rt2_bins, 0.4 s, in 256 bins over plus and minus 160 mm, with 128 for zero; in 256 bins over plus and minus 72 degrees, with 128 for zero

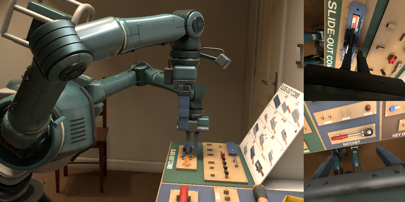R 414 -202 251, 0 0 -100, 0 -100 0, 110. L 455 251 35, 0 0 -100, 100 -4 0, 15. Base. Camera 403 -1007 432, -7 98 -18, 100 8 2

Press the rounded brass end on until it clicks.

0 128 128 128 128 128 128 0 129 128 118 128 128 128 221 128 128 128
